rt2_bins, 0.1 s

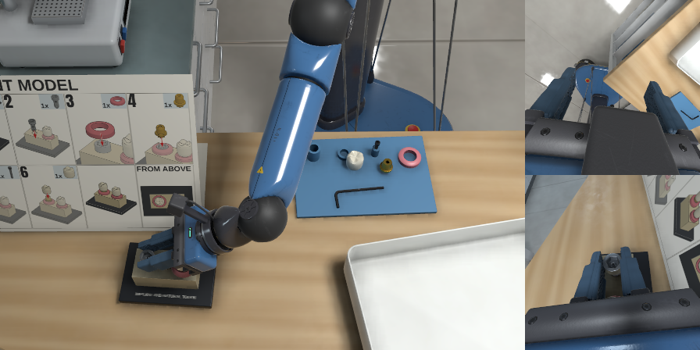R 304 -792 89, -43 -72 -54, -86 52 0, 23. L 637 -1 267, 0 0 -100, 0 -100 0, 94. Base. Camera 749 -855 1039, -42 28 -86, 56 83 -1

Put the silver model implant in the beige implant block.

0 127 129 128 128 128 128 255 128 128 128 128 128 128 0 128 128 128
